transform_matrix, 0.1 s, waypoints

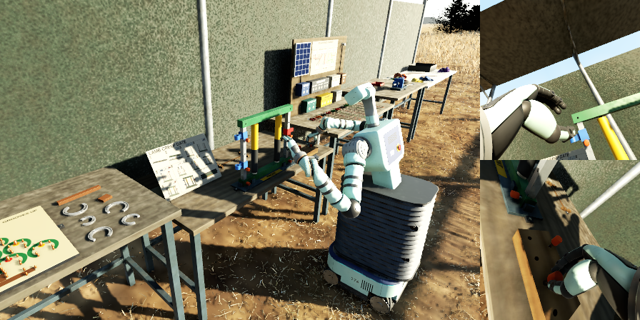R 598 -190 75, 0 0 -100, 87 50 0, 13, tips 13 27 104, 20 52 105, 6 54 105. L 351 511 354, 89 -39 -22, -33 -24 -91, 33, tips 13 -17 104, 20 -62 105, 6 -62 105. Base. Camera -431 1655 883, 63 -66 -41, -73 -68 -2
right matrix: -0.500 0.866 -0.001 0.598 0.866 0.500 0.001 -0.190 0.001 0.000 -1.000 0.075; gripper: 0.013; thumb: 0.013 0.027 0.104; index: 0.020 0.052 0.105; middle: 0.006 0.054 0.105
left matrix: -0.304 -0.326 0.895 0.351 -0.888 -0.244 -0.391 0.511 0.346 -0.913 -0.215 0.354; gripper: 0.033; thumb: 0.013 -0.017 0.104; index: 0.020 -0.062 0.105; middle: 0.006 -0.062 0.105
base: 0.000 0.000 0.000

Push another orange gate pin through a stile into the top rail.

right matrix: -0.496 0.868 -0.003 0.598 0.868 0.496 0.004 -0.190 0.005 -0.001 -1.000 0.079; gripper: 0.000; thumb: 0.014 0.037 0.101; index: 0.019 0.047 0.104; middle: 0.005 0.049 0.103
left matrix: -0.305 -0.329 0.894 0.351 -0.886 -0.246 -0.393 0.510 0.349 -0.912 -0.216 0.354; thumb: 0.013 -0.016 0.104; index: 0.020 -0.061 0.105
base: 0.000 -0.001 -0.001
